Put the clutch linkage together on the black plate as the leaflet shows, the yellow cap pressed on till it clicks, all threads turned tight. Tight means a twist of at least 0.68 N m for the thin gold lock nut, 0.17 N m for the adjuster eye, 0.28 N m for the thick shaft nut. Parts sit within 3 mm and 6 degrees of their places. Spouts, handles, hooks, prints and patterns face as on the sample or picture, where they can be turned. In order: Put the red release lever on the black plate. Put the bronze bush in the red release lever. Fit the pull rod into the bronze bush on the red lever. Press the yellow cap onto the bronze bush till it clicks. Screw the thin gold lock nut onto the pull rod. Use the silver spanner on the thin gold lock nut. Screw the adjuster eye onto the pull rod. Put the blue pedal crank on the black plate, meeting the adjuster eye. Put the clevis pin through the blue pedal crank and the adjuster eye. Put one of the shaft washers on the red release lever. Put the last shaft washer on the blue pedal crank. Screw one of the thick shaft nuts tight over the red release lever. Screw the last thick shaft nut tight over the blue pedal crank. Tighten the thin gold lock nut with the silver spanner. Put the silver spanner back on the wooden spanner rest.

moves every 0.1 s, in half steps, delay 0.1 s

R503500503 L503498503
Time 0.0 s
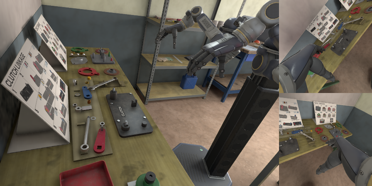C531 R549564507481592466411498546096t515488623i521606624m504606625r487607622l472604602e613548451 L567554389500600500600500498096t515512623i521394624m504394625r487393622l472396602e638545340

R503494501 L503494501
R501480502e500482500 L503480501e500482500
R501464502e500464500 L502464504e500464500
R503452503e498458501 L502452504e496456500
R503452503e498458501 L503450503e496458500
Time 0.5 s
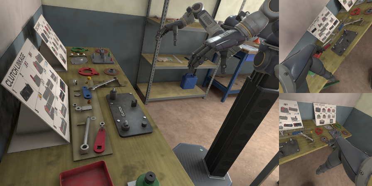C531 R549557507481592466411498546096t515488623i521606624m504606625r487607622l472604602e612541452 L567547389500600500600500498096t515512623i521394624m504394625r487393622l472396602e638539340

R503458503e500458500 L503456503e497460499
R503460503e500460500 L503458503e500460500
R503460501e502460499 L503460501e502460499
R503468501e504466498 L503468501e504466500
Re504482498 L503484503e504482498
